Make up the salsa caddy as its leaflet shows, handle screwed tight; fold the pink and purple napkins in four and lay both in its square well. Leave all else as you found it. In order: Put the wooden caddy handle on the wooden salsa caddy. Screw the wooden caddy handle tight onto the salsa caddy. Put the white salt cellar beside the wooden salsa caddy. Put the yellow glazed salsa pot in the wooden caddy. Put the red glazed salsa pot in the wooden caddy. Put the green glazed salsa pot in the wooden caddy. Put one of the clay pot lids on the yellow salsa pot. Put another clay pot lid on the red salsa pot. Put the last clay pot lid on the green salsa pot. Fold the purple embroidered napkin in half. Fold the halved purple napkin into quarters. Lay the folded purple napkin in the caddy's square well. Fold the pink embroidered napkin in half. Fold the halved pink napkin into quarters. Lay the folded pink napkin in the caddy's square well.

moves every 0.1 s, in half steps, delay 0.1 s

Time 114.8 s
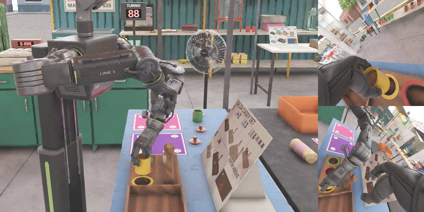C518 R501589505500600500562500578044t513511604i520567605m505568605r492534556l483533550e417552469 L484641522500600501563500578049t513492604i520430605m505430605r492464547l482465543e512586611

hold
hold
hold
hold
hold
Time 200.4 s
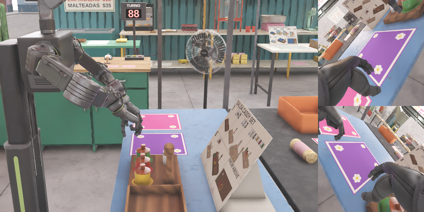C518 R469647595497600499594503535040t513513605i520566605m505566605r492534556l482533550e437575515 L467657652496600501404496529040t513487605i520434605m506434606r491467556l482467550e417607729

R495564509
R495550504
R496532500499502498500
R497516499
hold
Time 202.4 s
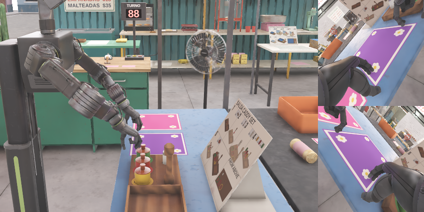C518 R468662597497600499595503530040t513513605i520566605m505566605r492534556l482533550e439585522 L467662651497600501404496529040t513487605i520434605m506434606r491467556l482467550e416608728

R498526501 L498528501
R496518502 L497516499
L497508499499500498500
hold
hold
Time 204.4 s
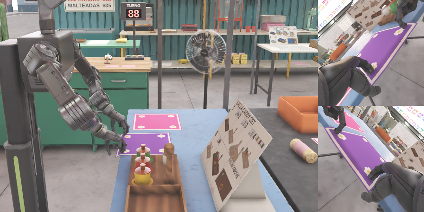C518 R452667597513599504594487530040t513513605i520566605m505566605r492534556l482533550e430594519 L451667651513599496405514529040t513488605i521435606m506434606r491467556l482467550e403611731

R493512499517500453500e445546493 L494512501486500454500
R495512498517500453500t500501500e439548494 L494514501486500454500t500498500m499501500
R496512500517500453500i500499500m500499500e436550499 L496512500486500452500
R497512499514500452500t500503500i500497500m500497500e443548505 L496512500486500452500t500497500i499503500m500504500
R500510500514500452500t500504500i500499500m500499500e448546510 L499510498486500452500t500496499i499504499m500503499r500500499
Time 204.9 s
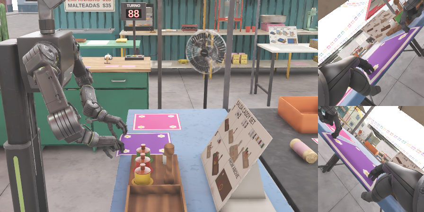C518 R452669597544589514585454527039t513514605i520565605m505565605r492534556l482533550e420603518 L451669651544589487415546525038t513486605i521435606m505435606r491467556l482467550e392614731

R503508501515500454500t500508499i500497500m500497500r500500498l500500498e454544514 L501508497487500455500t500491499i499507499m500504499r500500498l500500498
R503504503512500467500t500504500i500496500m500496500r499500500l500499500e463532510 L503502497490502467500t500496500i500503500m500503500r500499500l500501500
R503498503t500503500i500498500m500498500l500500501 L504498498t500497500i500502500m500502500r500499500
R503494503t500507499i500496500m500496499r500500499l500500499e482508499 L504496498t499500500i500501500r500500501l500500501
R503494503t500503500i500496500m500496500r500500501l500501500e485504496 L504494498t499496500i500505500m500505500
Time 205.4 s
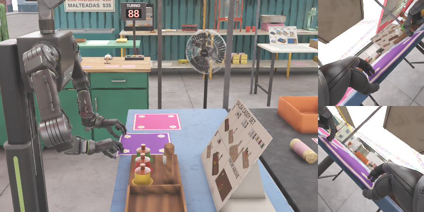C518 R453669597564574520571433522028t513520605i520561605m505561605r491534555l482533550e411611520 L452669651564574480429567522027t513480604i520441605m505440605r491466555l482468550e388617728

R503494503t500503500i500495500m500496500e485502496 L504494498
R503494501t500502500i500495500m500496500r500500501l500500501e488502497 L504492498t500496500i500505500m500505500
R504492500t500503500i500495500m500496500e488500497 L504492498t500496500i500505500m500505500
R504492500t500503500i500495500m500496500e488502497 L506492498i500505500m500505500
R503492503t500503500i500495500m500496500 L506492498t500496500i500505500m500505500
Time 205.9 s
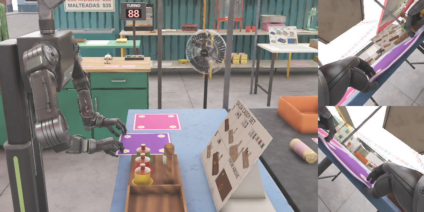C518 R455668598564574520571433522015t513526604i520553605m505554605r492533556l482533550e409612519 L453668650564574480429567521014t512474604i520448605m505447605r491466556l482467550e388617728

R505490502t500504500i500495500m500496500 L506490498t500496500i500505500m500505500
R503490503i500495500m501496500 L504490498t500496500i500506500m500505500
R504490500t499504500i500495500m501496500 L504490498t500496500i500506500m500505500
R503494501t499504500i500494500m500495500 Lt500496500i500506499m500505500
R500494500t500504500i500494499m500495500 L500494500t500496500i500506499m500505500
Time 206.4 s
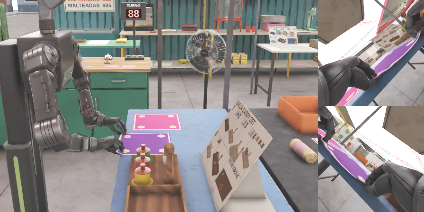C518 R456666598564574520571433522003t513531604i520546606m506548605r492533556l482533550e408611519 L455667650564574480429567521001t513469604i520456606m505455605r491466556l482467550e389617728

R501486502t500504500i500494499m500495500 L503486501t500495500i500505499m500505500
R504474500t500505500i500495499m500495500 L504474500t500494500m500505500
R513460501499500507500t500504500m500495500 L513458501501500506500t500493499
R522446501499500513500t500503499 L522446501501500513500t501491498i499504499m499505498r500500499
R530442500499500522500t501510497i498496498m499495497r500500499 L531442502501500522500t501486495i498506498m499507496r500500498l501500498
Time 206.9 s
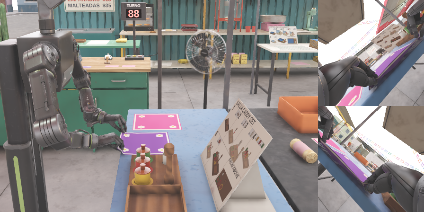C518 R457662598563575520572434522000t512532606i521540605m506543607r492533556l482533550e408610518 L456662650563575480428566521000t512468606i521460605m506458607r491466556l482467550e389616730

R538442501499498529500t501515495i497494497m499493496r500500498l501500498 L538444501500500530500t501483494i497507497m499509495r500500497e542472521
R540448502499498533500t502518494i497493497m499493496r500500497 L539448500500500535500l501500498e552470519
R540450502498498536500 L539452500498500536500r500500498l501500498e559468516
R536458502499500533500r500500498l501500498 L533458501499500533500t501482494r500500498e553472512
R527464501499500529500r500500498 L526466500499500527500r500500498l500500498
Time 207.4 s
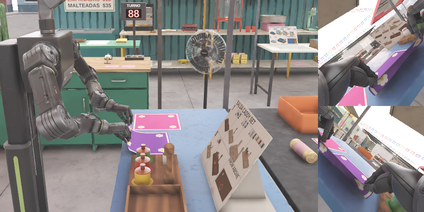C518 R465652598545587519584452523000t512532605i520539605m506542606r492533553l482533548e413602513 L464652650545587481415549521000t513468606i521461605m507459607r492467552l483467547e398611733

R516476502r500500498l500500498 L515478500499500518500r500500498l500500498
Rr500500498l500500498 Lr500500498
Rr500500498 L500494500r500500498l500500498
Rr500500498l500500498 Lr500499498
Rr500501498 L498498501l500499499
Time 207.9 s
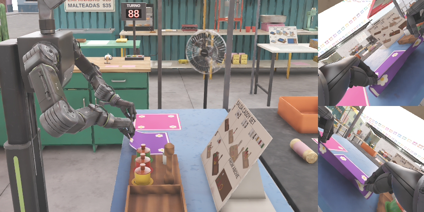C518 R468648599536591520589460523000t512532605i520539605m506542606r492533550l482533545e417598512 L466648650536591480411540521000t513467606i521461605m507459607r492467549l482467545e403608734

Rl500501499 Lr500499499l500499499
Rr500501499l500501499 Lr500499499
Rr500501499 Ll500499499
Rl500501499 Lr500499499
hold
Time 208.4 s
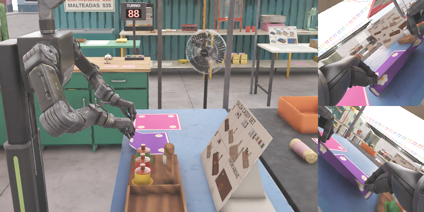C518 R468648599536591519589460523000t512532605i520539605m506542606r492535548l482534543e417598512 L467648650536591480411540521000t513467606i521461605m507459607r492465548l482465543e403608734

Rr499501499 Lr500499499
hold
hold
Rr500501500
hold
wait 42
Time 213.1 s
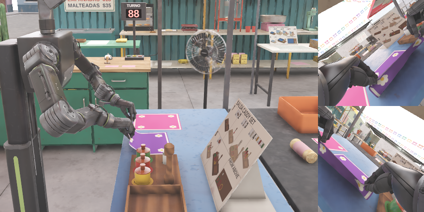C518 R468648599536591519589460523000t512532605i520539605m506542606r491536547l482535543e417598512 L467648650536591480411540521000t513467606i521461605m507459607r492464547l482465543e403608734

hold
hold
hold
R513496501500500509500 L512496502500500509500
R529492502499500518500 L528494503499502518500
R553486505499500529500 L549492507500502530500
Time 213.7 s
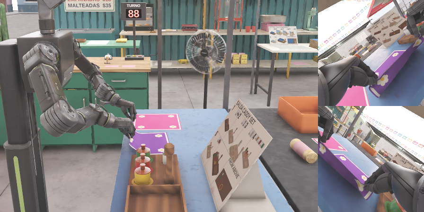C518 R469648599534592519590462523000t512532605i520539605m506542606r491536547l482535543e418597512 L467648650534592480410538521000t512467606i521461605m507459607r492464547l482465543e404608734

R569484507499500538500e561460515 L564490507499500538500
R578484508499500542500e571454522 L570490506499500542500
R582488508499500544500 L573492507499500544500i497507497
R581494506500500546500 L573498507499500544500
R582502508500500546500 L575504507498500545500
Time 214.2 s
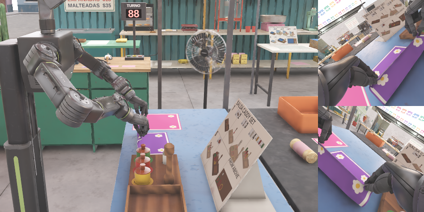C518 R483646600508598519597488523000t512533605i520539605m506542606r491536547l482535543e429590516 L480647651508598480403512521000t513467606i521461605m507458607r492464547l482465543e417602733

R579512507500500546500 L574512505498500545500
R579520507498500546500 L572518506498500545500
R575528507498500545500 L567526504498500545500
R569536507499500544500 L563534503499500544500
R561544506499500542500 L558540503499500542500e564492433
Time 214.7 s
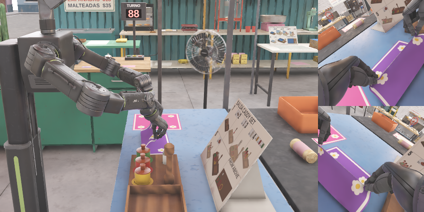C518 R499651601475595518595521523000t512533605i520539605m506542606r491536547l482535543e443585526 L495651652476595479404481521000t513467606i522461604m507458607r492464547l482465543e431598725

R556548504499502538500 L554544503499500538500
R545542504499502527500 L546538502499500529500
R534534503500502515500 L534530503
R519520503 L520518502501498506500
L507508501
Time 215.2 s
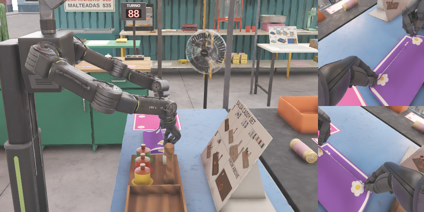C518 R509659602455587518588541523000t512533605i520539605m506542606r491536547l482535543e451588542 L504659652456587478411460522000t513467606i522461604m507458607r492464547l482465543e442597711

hold
L498500501500500500500
hold
hold
L497498499
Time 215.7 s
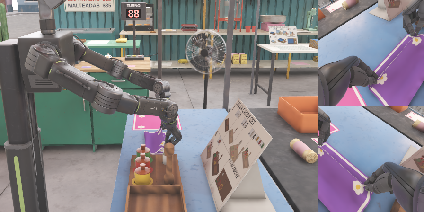C518 R509660602455587518588541523000t512533605i520539605m506542606r491536547l482535543e452589543 L505660653455587478411459521000t513467606i522461604m507458607r492464547l482465543e443598710

R497498499
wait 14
R496498500 L496498502
Rt502511496i499498499m499497497r500499501l500500501 L494496501t501489496i498502499m498505496r500500501l500500501
R493496499t501499499i501508501m499506499r500499504l501499504 L492496501t500501498i499493501m499494498r500501503l500501503
R493496499t501490499i500516501m499513499r500499505l500499504 L492496501t500510499i499485501m499486499r500502507l501502506
R492496497t501489500i501517501m500514500l501498505 L492496501t500511499i500483501m499485499r500501505l500501504
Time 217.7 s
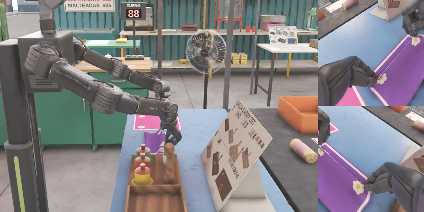C518 R509660602455587518588541522000t512533605i520540605m506544605r491535549l482535544e452589543 L505660653455587478411460521000t512467605i521460605m506457606r492465548l481465544e442598710

R495494498t500490500i500513500m500509501 L494494502t500510500i499490499m499490500
R500482496t500496500i500506499m500503500r500500502 L502484504i499493499m499497499r500500502l500500501
R510468493i499501499l500500501 L510470509i499497500l501501502
R518450490r500500502l500500501e512474502 L518454512i500498500r500501502
R520440491t500498500i500501500m500502500e513468501 L521442513t500502500i500498500m500498500
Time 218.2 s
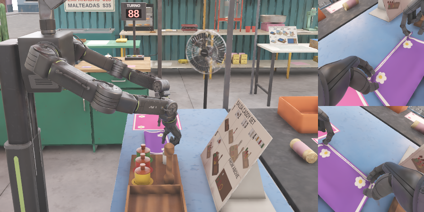C518 R509658601455587518589541522022t513522605i520557605m505556605r492535554l482533549e452588542 L505658653455587478411459521022t512478604i520444605m505443605r492466554l482467549e442597711

R511442495498506496500t500493500i500507500m500508500 L515434509501506497500t500507500i500492500m500492500
R498454501496514491500t500491500i500509500m500509500r500499501 L503438503501514497500t500508500i500492500m500491500
R485474506493522483500 L493456499502526495500
R480492509489526481500 L485476496503536492500
R477502512489530479500 L483492496504542489500i500499500
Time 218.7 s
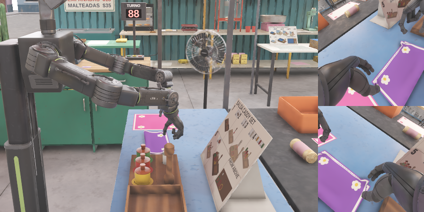C518 R511648600460590519591537516038t513514605i520565605m505565605r492534555l482533550e452582539 L507646655455588482412461527038t512486604i520435605m505435605r492467555l482468550e444592713

R476506515487532480500 L481500497503546488500
R476508515486532478500 L481502497502546488500
R474508516484534479500 L480504498502546488500
R476508515482534479500 L480502500500546489500
R477506517481536482500e512510532 L480502498499546487500
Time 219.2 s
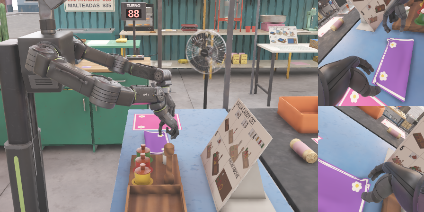C518 R507649603478596517597523492040t513513605i520566605m505566605r492534555l482533550e451582537 L504646655459591497422467553040t512487604i520435605m505434605r492467555l482468550e444592713

R477508517479536483500e518502540 L480502498499546487500
R477510517479536483500e525492552 L480502498499546487500
R478522514480532485500e525494557 L480504498497546488500
R483534512482528488500e524494559 L480502498497546488500
R488544507e519498553 L480502498497546488500
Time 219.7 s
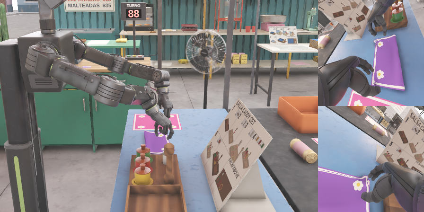C518 R504652606494600507593508465040t513513605i520566605m505566605r492534555l482533550e455582545 L501647655469595509441474576040t512487604i520435605m505434605r492467555l482468550e443592715

R493544503e515494539 L480502498495546489500
R497532499497504499500 L480502498495546489500
R497516499 L480502498493546490500
L480502498493546490500e500500500
L480502498493546490500e500498500
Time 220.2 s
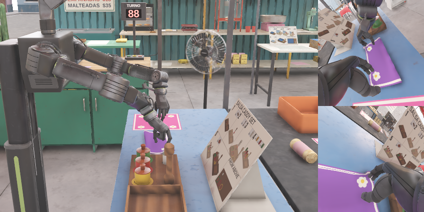C518 R503660607497600502590504457040t513513605i520566605m505566605r492534555l482533550e458582552 L497648655481597514467480592040t512487604i520435605m505434605r492467555l482468550e442593716

L478504501492546491500
L478502501492546492500
L480502500491546493500
L480502500491546493500e504496498
L480504500491546493500e506490499
